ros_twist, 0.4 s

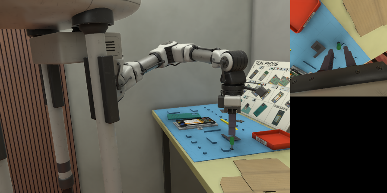R 474 -347 69, 0 0 -100, -92 -39 0, 29. Base. Camera -228 -652 346, 69 69 -20, 70 -72 -6

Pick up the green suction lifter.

twist: {linear: {x: -0.001, y: -0.001, z: -0.037}, angular: {x: 0.00, y: 0.00, z: 0.00}}
gripper: {position: 0.029}
cmd_vel: {linear: {x: 0.000, y: 0.000}, angular: {z: 0.000}}
